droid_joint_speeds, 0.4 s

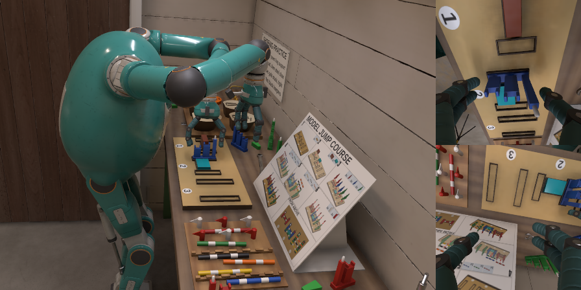R joints 80 92 -52 119 106 -98 -54, 370 -330 218, 1 -2 -100, -23 97 -2, 80, tips 0 -54 145, 12 44 146, -12 44 146. L joints 99 19 -79 110 -96 72 104, 275 -139 84, -1 -23 -97, 99 -14 2, 93, tips 0 57 146, 12 -50 147, -12 -56 147. Torso joints 478. Base. Camera 62 -1417 685, 18 89 -42, 98 -16 9

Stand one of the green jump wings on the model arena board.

[0.13, -0.39, -0.03, -0.20, -0.17, -0.19, -0.42, 0.60, 0.000, 0.025, 0.000, 0.000, -0.035, 0.000, 0.000, -0.035, 0.000, 0.12, 0.43, 0.30, 0.21, 0.41, 0.25, -0.32, 0.26, 0.000, 0.000, 0.000, 0.000, 0.000, 0.000, 0.000, 0.000, 0.000, 0.000, 0.000, 0.000, 0.000]
